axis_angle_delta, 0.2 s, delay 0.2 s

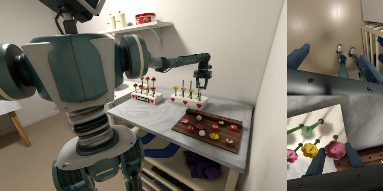R 184 -746 165, 0 1 -100, -89 -45 0, 45. L 473 317 269, 0 0 -100, 0 -100 0, 110. Base. Camera -513 -33 508, 87 -32 -38, -38 -92 -8

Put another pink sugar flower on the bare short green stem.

right position: -0.3 0.6 -0.6; rotation: 0.59 0.77 0.24 0.1; gripper: 4.3
left position: 0.0 0.0 0.0
base: 0.0 0.0 0.0
